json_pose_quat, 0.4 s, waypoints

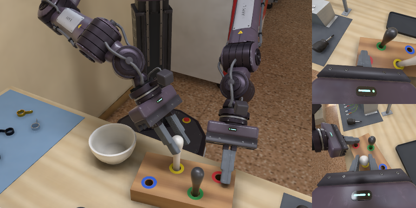R 727 -130 120, 54 41 -73, 60 -80 0, 27. L 791 -39 55, 68 -35 -65, -46 -89 0, 0. Camera 1192 -292 605, -77 18 -61, 23 97 0
{"right": {"position": [0.727, -0.130, 0.120], "rotation": [0.118, -0.883, -0.296, -0.345], "gripper": 0.027}, "left": {"position": [0.791, -0.039, 0.055], "rotation": [0.098, 0.883, -0.214, 0.406], "gripper": 0.000}}

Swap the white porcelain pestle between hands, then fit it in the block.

{"right": {"position": [0.727, -0.130, 0.109], "rotation": [0.118, -0.883, -0.296, -0.343], "gripper": 0.000}, "left": {"position": [0.789, -0.038, 0.047], "rotation": [0.101, 0.884, -0.221, 0.399]}}
